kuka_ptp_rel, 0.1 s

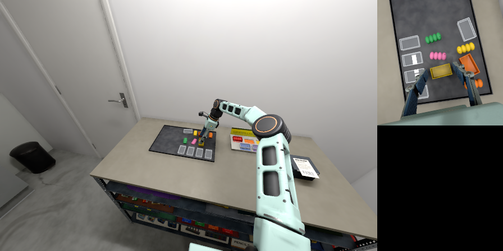R joints 14 69 52 56 -31 66 -70, 678 183 61, -1 34 -94, 100 4 0, 76. Torso joints 364. Base. Camera 6 151 665, 79 15 -60, 18 -98 0

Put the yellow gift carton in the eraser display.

PTP_REL {A1 -0.02, A2 0.45, A3 -0.19, A4 -0.05, A5 -0.10, A6 -0.37, A7 -0.18}
